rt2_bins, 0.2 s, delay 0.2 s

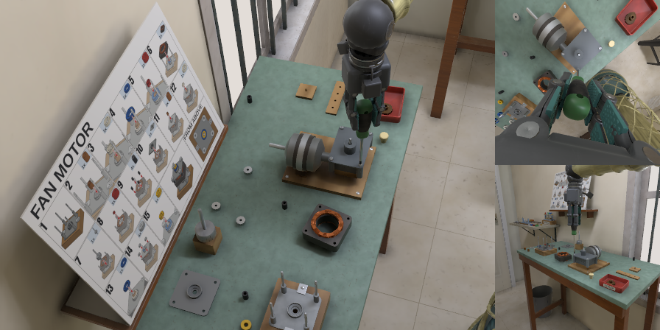R 617 -74 248, -2 4 -100, -87 -50 0, 31. Camera 446 786 1278, 27 -53 -80, -93 -34 -9

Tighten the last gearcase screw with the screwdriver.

0 127 128 128 128 128 50 209
